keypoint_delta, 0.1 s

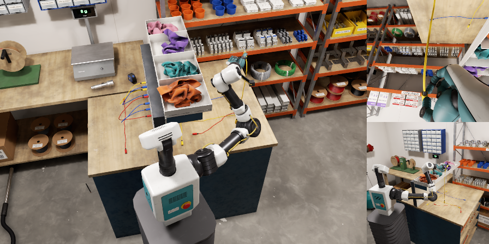R 269 1049 1412, 49 -28 83, -23 87 43, 1, tips 18 35 106, 20 57 108, 6 45 63, -10 43 55, -22 42 50. Base. Camera 1691, -2 73 68, 100 3 0

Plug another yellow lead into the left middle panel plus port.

R501501501498503503500496499t502511494i501488493m500500500r500500500l500500500 B503557467
